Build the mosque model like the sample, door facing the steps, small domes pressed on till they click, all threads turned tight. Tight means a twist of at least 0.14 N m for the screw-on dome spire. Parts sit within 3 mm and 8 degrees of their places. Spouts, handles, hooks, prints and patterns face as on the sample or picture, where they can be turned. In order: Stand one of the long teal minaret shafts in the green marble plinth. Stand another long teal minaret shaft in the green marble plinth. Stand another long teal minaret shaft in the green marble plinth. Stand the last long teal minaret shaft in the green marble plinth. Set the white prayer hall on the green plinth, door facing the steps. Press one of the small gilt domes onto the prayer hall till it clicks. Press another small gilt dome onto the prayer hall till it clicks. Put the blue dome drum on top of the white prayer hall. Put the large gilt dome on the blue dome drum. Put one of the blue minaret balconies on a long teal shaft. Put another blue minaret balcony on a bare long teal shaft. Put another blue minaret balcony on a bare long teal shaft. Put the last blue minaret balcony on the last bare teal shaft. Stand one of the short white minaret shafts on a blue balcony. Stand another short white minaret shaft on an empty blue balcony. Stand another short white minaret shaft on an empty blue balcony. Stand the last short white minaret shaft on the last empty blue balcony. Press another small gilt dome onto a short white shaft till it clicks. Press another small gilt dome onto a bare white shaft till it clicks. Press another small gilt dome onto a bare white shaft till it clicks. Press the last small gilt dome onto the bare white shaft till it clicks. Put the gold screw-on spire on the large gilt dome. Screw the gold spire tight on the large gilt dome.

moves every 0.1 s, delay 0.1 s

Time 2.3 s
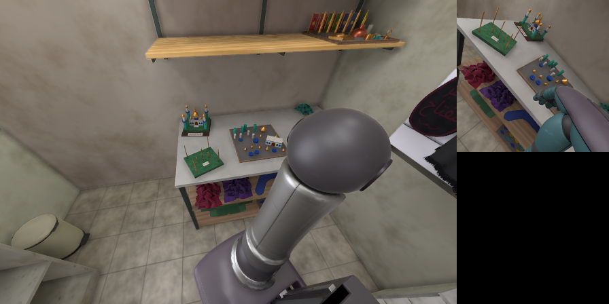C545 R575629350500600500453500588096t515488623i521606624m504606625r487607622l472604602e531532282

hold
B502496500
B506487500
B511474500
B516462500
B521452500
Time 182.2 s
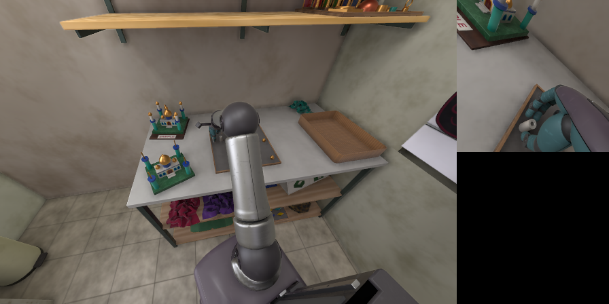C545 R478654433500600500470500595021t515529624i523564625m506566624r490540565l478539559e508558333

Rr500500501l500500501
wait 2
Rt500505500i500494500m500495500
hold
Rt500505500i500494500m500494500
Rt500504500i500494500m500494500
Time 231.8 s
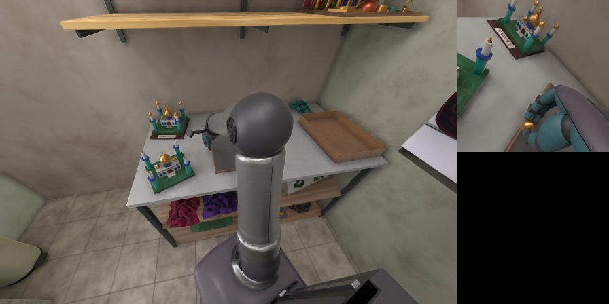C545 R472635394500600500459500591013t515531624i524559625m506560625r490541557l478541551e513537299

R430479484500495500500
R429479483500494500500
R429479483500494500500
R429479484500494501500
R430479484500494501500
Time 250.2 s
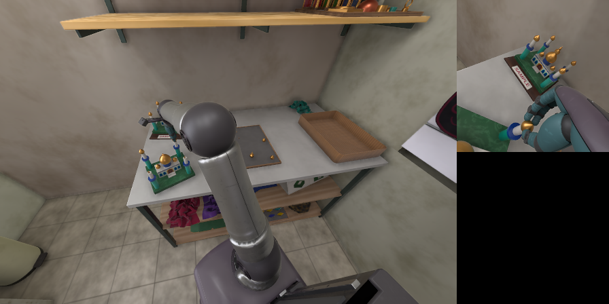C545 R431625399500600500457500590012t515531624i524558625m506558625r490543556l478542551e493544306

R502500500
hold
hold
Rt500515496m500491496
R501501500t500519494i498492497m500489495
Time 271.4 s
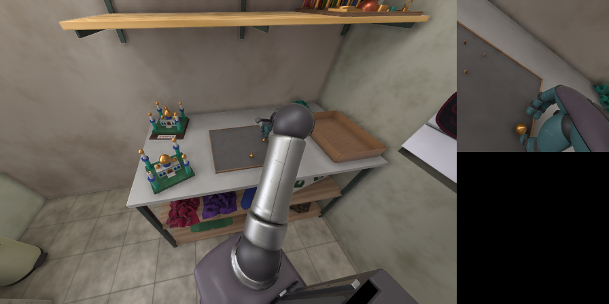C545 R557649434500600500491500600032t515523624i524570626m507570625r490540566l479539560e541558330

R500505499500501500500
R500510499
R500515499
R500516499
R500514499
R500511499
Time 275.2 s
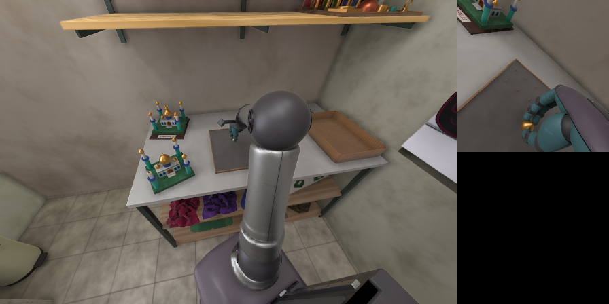C545 R504631404500600500471500596012t515532624i524558626m506559625r490543556l478542551e520537300

R439479463500492500500
R440480462500492501500
R440479461499492501500
R440479461499491501500
R440479461500491500500
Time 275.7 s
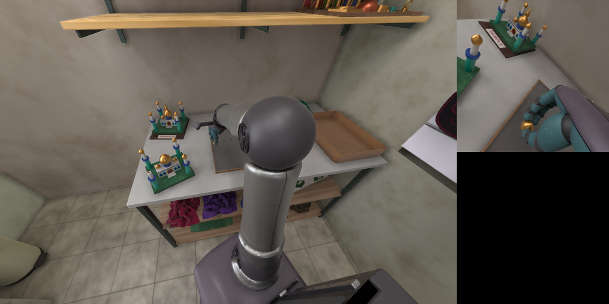C545 R479623390500600500460500592012t515532624i524558626m506559625r490543556l478542551e517534288

R441479461500491500500
R441479461500491500500
R441479460500491500500
R441479460500492500500
R441480460500492500500
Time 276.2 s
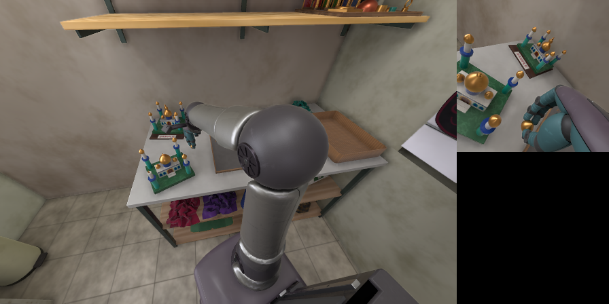C545 R455615374501600500449500586012t515532624i524558626m506559625r490543556l478542551e517533282

R441481460500492501500
R441484459500491501500
R442490459500492501500
R442499458500493500500
R448511462499495500500i498491497
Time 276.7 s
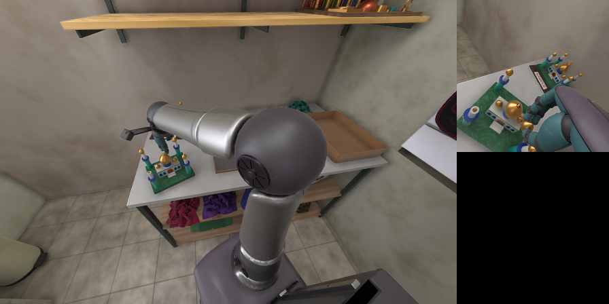C545 R434609360500600500441500580012t515532624i524558626m506559625r490543556l478542551e515533281

R458524469
R471532478500498501500
R484533487
R493526493
hold
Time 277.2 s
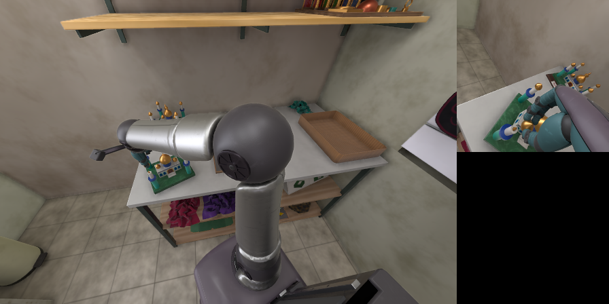C545 R418618348500600500437500577012t515531624i524557626m506559625r490543556l478542551e509535286

R501506499
hold
hold
hold
hold
hold
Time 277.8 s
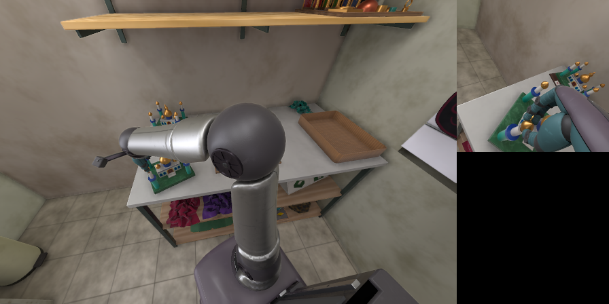C545 R417622348500600500437500577012t515531624i524557626m506559625r490543556l478542551e507535287

R502499500
R503499501
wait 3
Rt503513496i497490496
R502500501
R502501503
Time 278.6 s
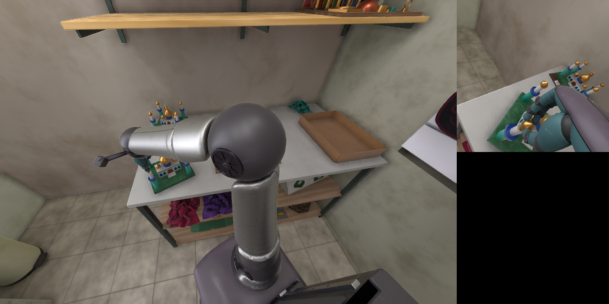C545 R417622348500600500437500577012t515531624i524557626m506559625r490543556l478542551e507535287

R502502504
R502502503
R502503501
R502504500
R501505500
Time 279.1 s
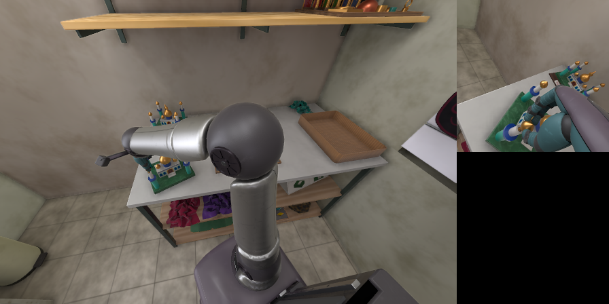C545 R417623349500600500437500577012t515531624i523557626m506559625r490543556l478542551e507535288

R501505500
R501506500
R501499500
Ri499492497m500497499
hold
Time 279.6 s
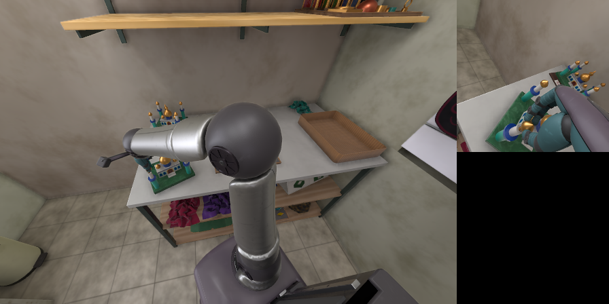C545 R417624350499600500437499577012t515531624i523557625m506559625r490543556l478542551e506535288

hold
hold
hold
R501497499
R501495499
hold
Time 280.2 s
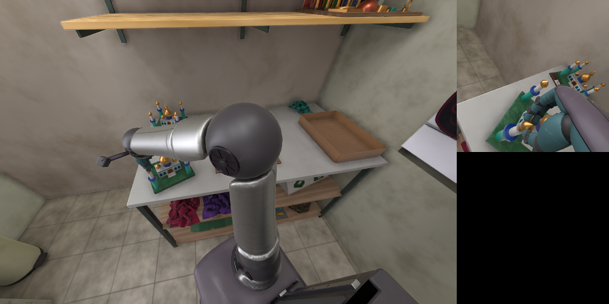C545 R417623349500600500437500577012t515531624i524557625m507559625r490543556l478542551e506535288

hold
R502498500
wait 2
R502499499
R501500498
R501500496
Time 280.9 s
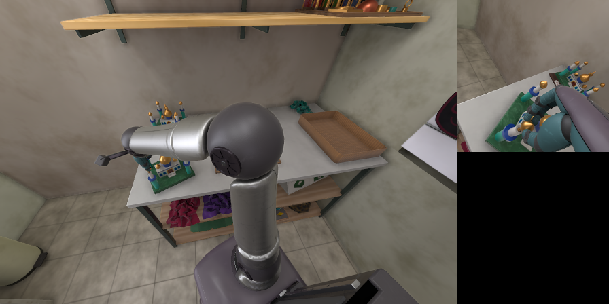C545 R417622349500600500437500577012t515531624i524557625m507559625r490543556l478542551e507535288

hold
R501501497
R501502499
R501503499
R501504500
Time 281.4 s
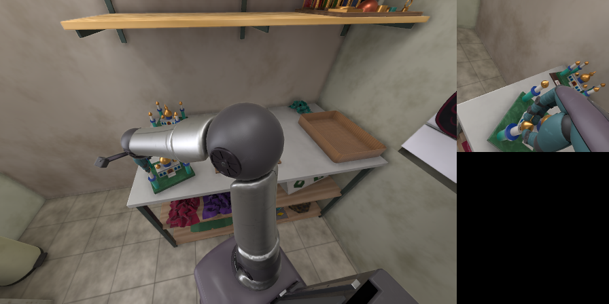C545 R417623348500600500437500577012t515531624i524557625m507559625r490543556l478542551e507535287

R501505499
R501505499
R502505500
hold
hold
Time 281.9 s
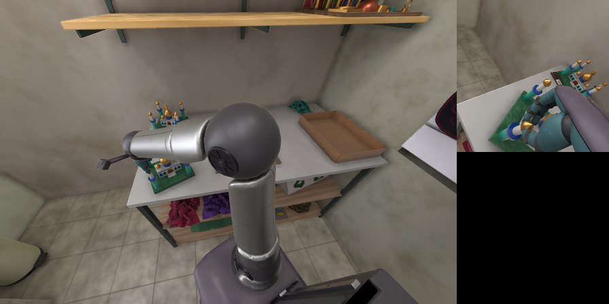C545 R417625348500600500437500577012t516531624i524557625m507559625r490543556l478542551e506535288

hold
R502501500t503517495i498490496m499495498
R501502500t503520493i497488495m499493497
R501504500t503521493
R501507500i497487495
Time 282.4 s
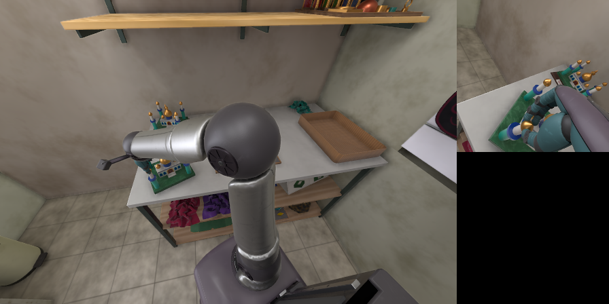C545 R417625348500600500437500577011t516531624i524557625m506558625r490543556l478542551e506535288

R502509500
R502511500
R502512501
R502513501
Rt501522493i498490497m500492497
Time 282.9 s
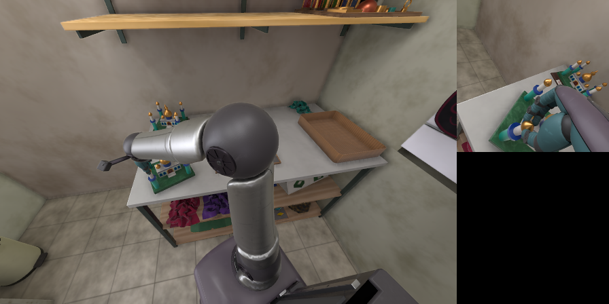C545 R416626349499600501436499577011t516530624i524556625m506558625r490543556l478542551e505535289

hold
R502510501
R502507501
R502504501
R502501500
R502498500
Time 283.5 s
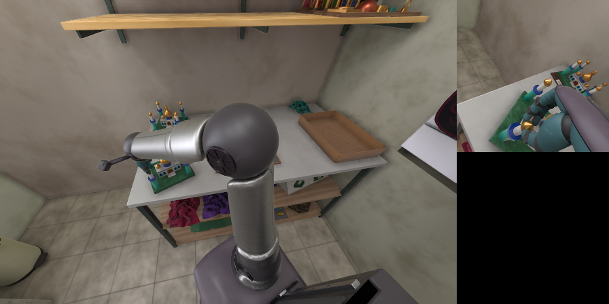C545 R417626349499600501437499577011t516531624i525556626m506558625r490543556l478542551e505535289

R502496500
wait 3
Rt501516495i497492497m500493496
Rt500505499i499497499m500498499
Rt500499500i500501500m500501500
Rt500497500i501503500m500503500
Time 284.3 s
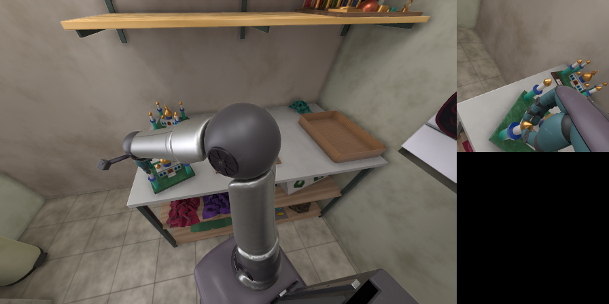C545 R417625348500600500437500577012t516530625i524557626m506558626r490543556l478542551e506535288

Rt500495500i500505500m500506500
R501499500t499489499i499515499m500511500r500498504l500498504
Rt499494499i499511499r500499504l500499503
Rt499498500r500498507l501498506
Rl500499503
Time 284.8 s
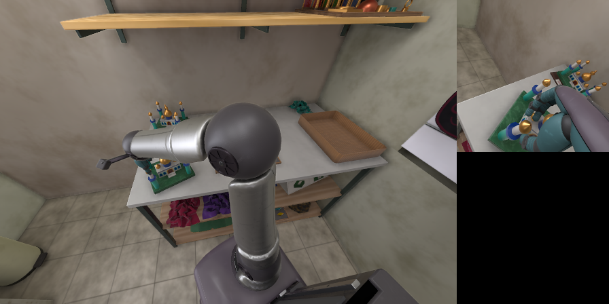C545 R417625348500600500437500577032t515522624i524569625m506568625r490541559l478541553e506535288

Rr500500504l500500503
R502497500t500501500r500500502l500500502
R502488500r500500502
R504476502
R512463508i500499500r500500502l501500501
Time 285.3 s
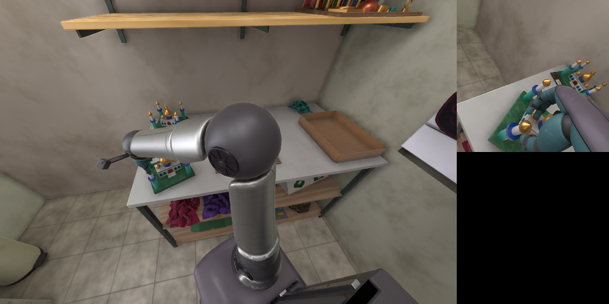C545 R417623348500600500437500577032t515523625i524571625m506570626r490541565l478540558e507535287

R523458517500501500500
R537465528500502500500
R547479535500504500500l500499501
R555495539500505500500
R558506540500506500500
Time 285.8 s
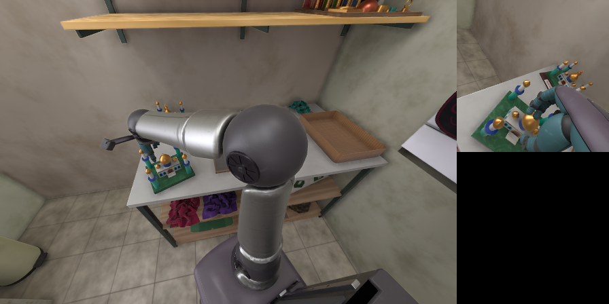C545 R428611357500600500439500579032t515523625i524570625m506570626r490541566l479539559e514534283

R560514539500506500500
R560518537500506500500
R562520536500506500500
R562521534500506500500
R563521532500507500500
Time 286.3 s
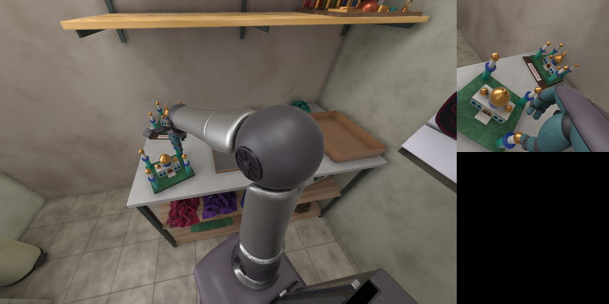C545 R451617373500600500445500584031t515523625i524570625m506570626r490541566l479539560e516533284

R563521531500507500500
R564521529500507500500
R565521528500506500500
R566521525500506500500
R566521524501506500500
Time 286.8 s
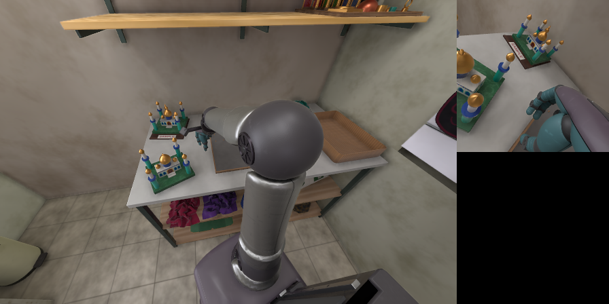C545 R476626385500600500453500588031t515523625i524570625m506570626r490541566l479539560e518534288

R567521522501506500500
R567521520500506499500
R568521518500507499500
R568521517500506499500
R568521515500506500500
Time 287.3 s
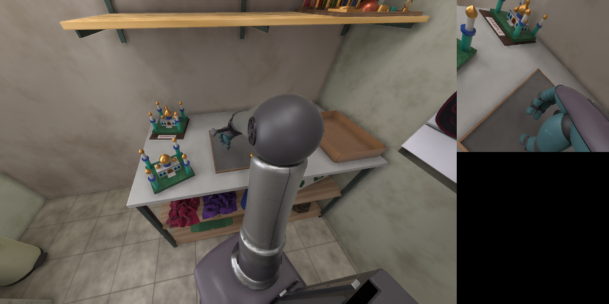C545 R503634394500600500461500592031t515523625i524570625m506570626r490541566l479539560e523536296

R567521513500506500500
R563519511501505500500
R556518508
R544516505501502500500
R533514503
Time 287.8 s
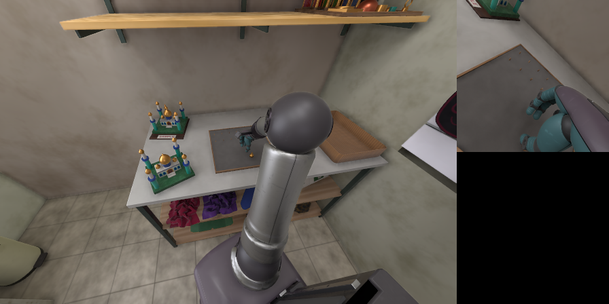C545 R527642399500600500467500594031t515523625i524570625m506570626r490541566l479539560e532539304

R520510502
hold
hold
hold
hold
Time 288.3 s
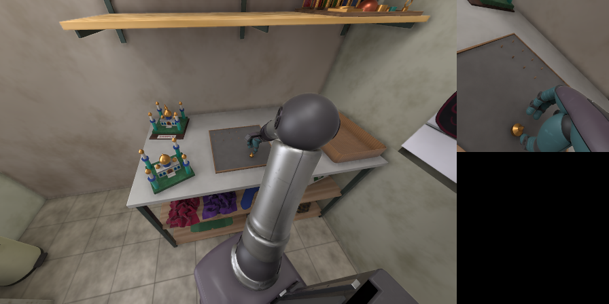C545 R534646400500600500467500595031t515523625i524570625m506570626r490541566l479539560e535540306

hold
hold
R499499498
hold
hold
R499500499
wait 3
R500504498499500500500
R500510498
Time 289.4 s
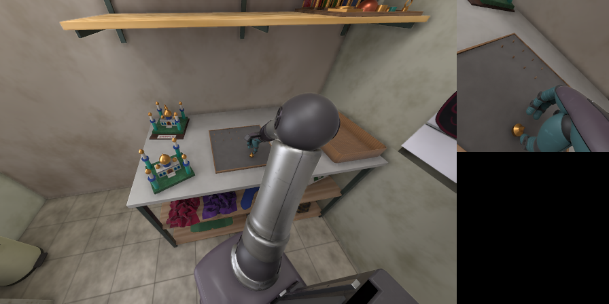C545 R534646400500600500467500595031t515523625i524570625m506570626r490541566l479539560e535540306

R500517499
R500521499
R501521499
R500519499
R500515499
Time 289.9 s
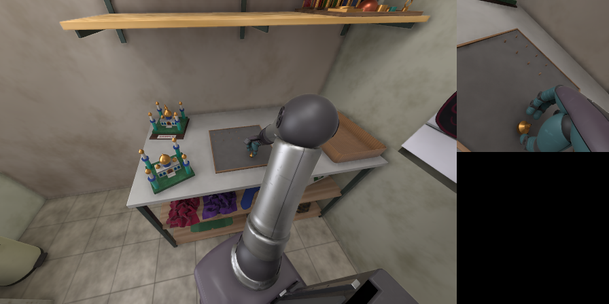C545 R533652399500600499467501595031t515523625i524570625m506570626r490541566l479539560e537542309

R500512499
hold
hold
hold
hold
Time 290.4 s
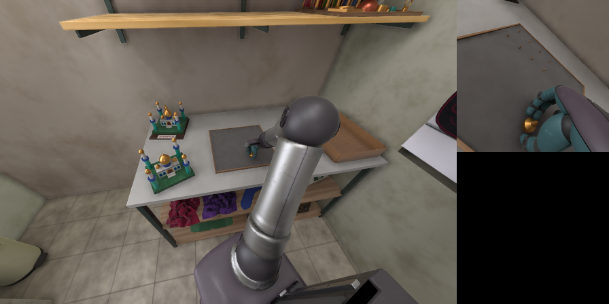C545 R534657399500600499468501595031t515523625i524570625m506570626r490541566l479539560e539544311

Rt500506500i500496500m500494500
hold
Ri500496500m500494500
Rt500505500i500496500m500494500
Rt500504500i500496500m500494500
Rt500500499i500496500m500499499
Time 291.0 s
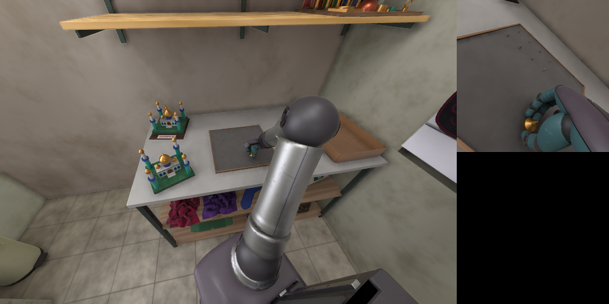C545 R534657399500600499468501595020t515529625i524565625m506564626r490541566l479539560e540544311

Rt500499499i500496500m500500499
Ri500496500
Rt500501500i499500500m500499500
Rt500508498i499499499m500496498r500500499l500501499
Rt501512498i499497499m500495498r500500497l501500497
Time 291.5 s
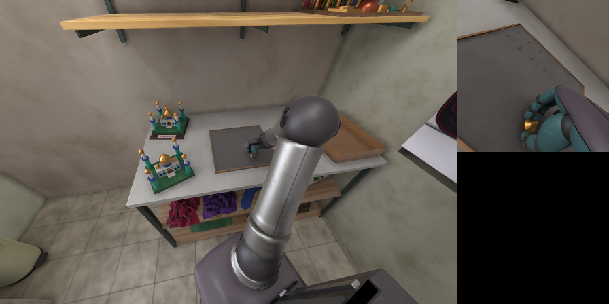C545 R534657399500600499468501595019t515528624i524561626m506563625r490541566l479539560e540544311

Rt501510498
R499498499t501510498i499496499r500500497l501501497
R497488499t501511497i499495498m499494498r500500497l501500497
R493477498500499500500
R478470494500494500500r500500497l500500498
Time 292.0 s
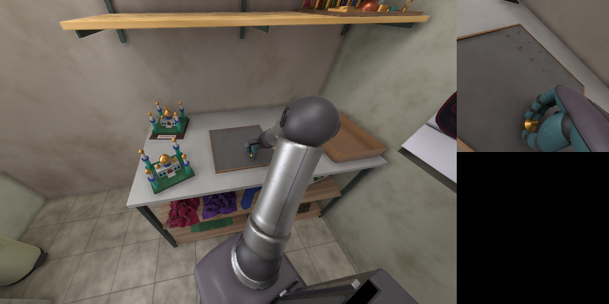C545 R533656399500600499468501595016t515530624i523561625m506562625r490541562l479540556e539544311

R464469491500488500500r500500497l500500498
R455474489500481500500
R455478489500477500500t500512496i499494498r500501497l500501498
R457482489500475500500m500494497
R460483489500474500500t500513496m500493497
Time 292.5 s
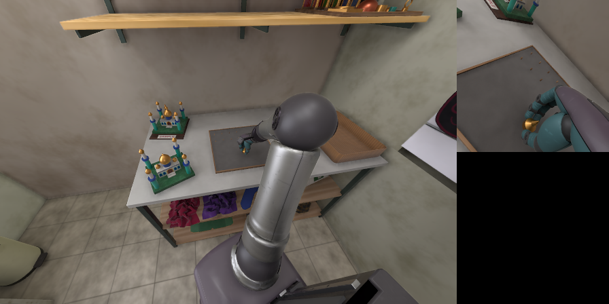C545 R521646397500600499452501588016t515530624i523561625m506562625r491541558l479540553e533540305

R460484489500474500500r499501499l500501499
R460484490500474500500t501513496r499501499
R460484490500474501500l500501499
R460484490500474501500t501514496i499494498r500501499
R461484490500474501500
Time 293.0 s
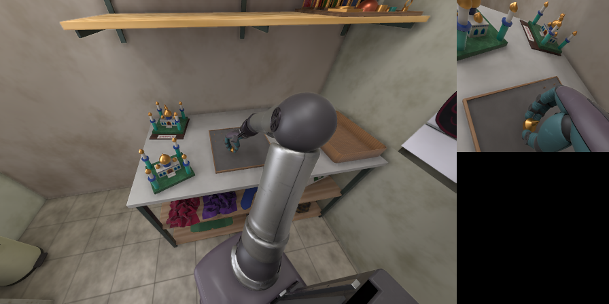C545 R503639393501600500422501563016t515531624i523561625m506562625r490542556l478541551e532539304

R461484490500474501500i499493498m500492497
R461484490500474500500t501515496
R461484489500474500500
R460484489500474500500
R461484489500475500500
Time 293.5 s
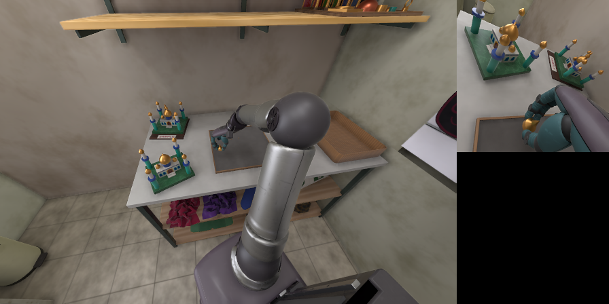C545 R489633389501600500406501534015t515531624i523561625m506562625r490543556l478542551e531540307

R460484489500474501500
R461484490500474501500
R460484490500474501500
R461485490500475500500
R460484489500474500500
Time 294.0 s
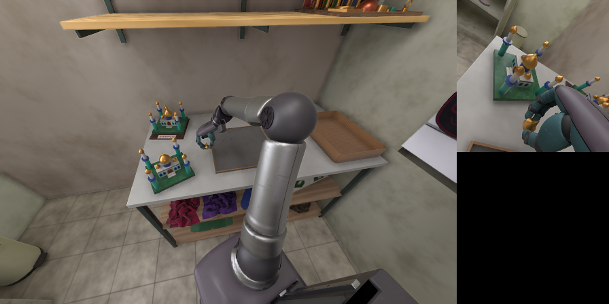C545 R473627385500600500400500499015t515531624i524561625m506562625r490543556l478542551e529543313

R461484489500474500500
R460484489500474500500
R461484490500475500500
R461484489500474501500
R461484489500474501500
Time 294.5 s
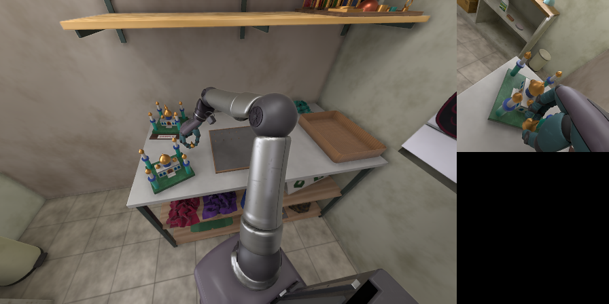C545 R455620381500600500408501461015t515531624i524561625m506562625r490543556l478542551e523548323

R461485489500474500500
R460486489500474500500
R458488489500475500500
R456492488500475500500
R454501487500479500500
